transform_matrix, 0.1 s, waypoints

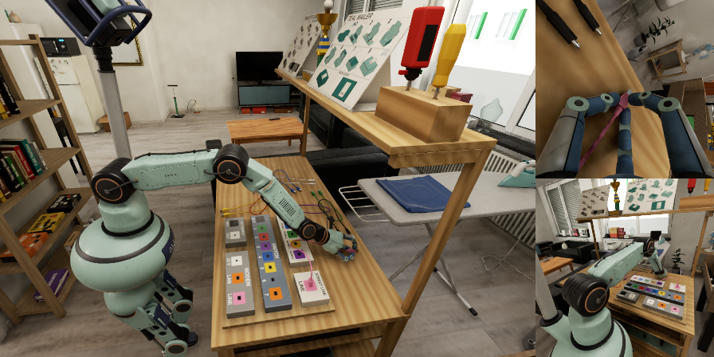R 799 -114 838, 82 0 -57, 28 -87 41, 14, tips 0 -16 145, 12 7 144, -14 8 144. Base. Camera 353 -772 1580, 14 85 -50, 99 -16 0
matrix: 0.497 0.283 0.820 0.799 0.495 -0.869 0.000 -0.114 0.713 0.406 -0.572 0.838; gripper: 0.014; thumb: 0.000 -0.016 0.145; index: 0.012 0.007 0.144; middle: -0.014 0.008 0.144
base: 0.000 0.000 0.000

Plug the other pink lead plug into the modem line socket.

matrix: 0.492 0.280 0.825 0.799 0.498 -0.867 -0.002 -0.114 0.715 0.412 -0.566 0.837; gripper: 0.015; thumb: 0.000 -0.016 0.146; index: 0.013 0.007 0.145; middle: -0.012 0.007 0.145
